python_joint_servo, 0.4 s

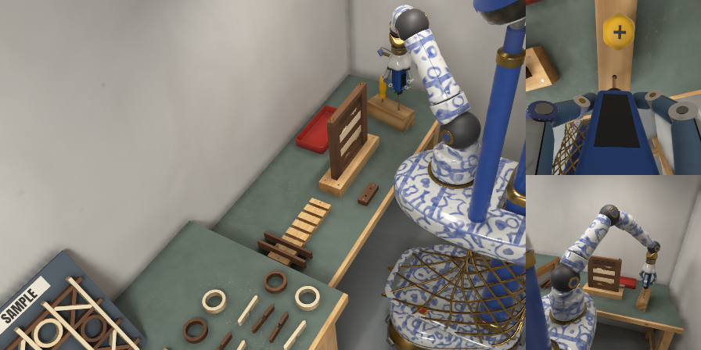R joints 25 40 -31 92 22 55 72, 404 -369 195, -2 -1 -100, -71 -70 2, 39, tips 0 -28 146, 26 17 146, -21 12 145. Torso joints 536. Base. Camera -239 1208 1395, 49 -53 -69, -82 -55 -15
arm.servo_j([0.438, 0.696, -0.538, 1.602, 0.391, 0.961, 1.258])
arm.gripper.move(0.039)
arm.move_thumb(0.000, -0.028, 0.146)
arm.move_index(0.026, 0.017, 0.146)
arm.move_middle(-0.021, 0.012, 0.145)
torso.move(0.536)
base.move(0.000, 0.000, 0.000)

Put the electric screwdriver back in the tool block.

arm.servo_j([0.444, 0.710, -0.531, 1.608, 0.400, 0.941, 1.250])
arm.gripper.move(0.024)
arm.move_thumb(0.000, -0.002, 0.133)
arm.move_index(-0.006, -0.004, 0.127)
arm.move_middle(0.009, -0.004, 0.126)
